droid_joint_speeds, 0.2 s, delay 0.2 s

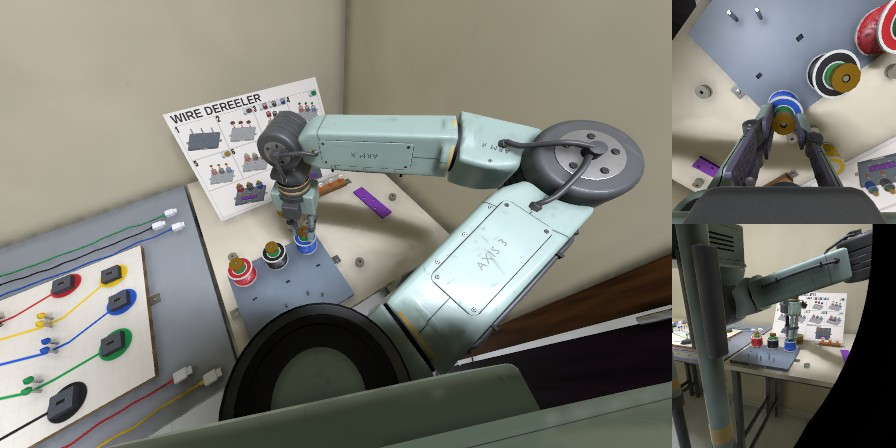R joints 68 108 -82 134 -71 83 85, 559 14 877, -1 0 -100, 31 95 0, 27. Torso joints 619. Base. Head -10 54. Camera 228 -12 1339, 58 -10 -81, -17 -99 0

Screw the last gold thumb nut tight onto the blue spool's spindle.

[0.00, 0.14, -0.05, -0.01, 0.07, -0.10, 2.18, 0.79, -0.004, 0.000, 0.000, 0.00, 0.00, 0.00]
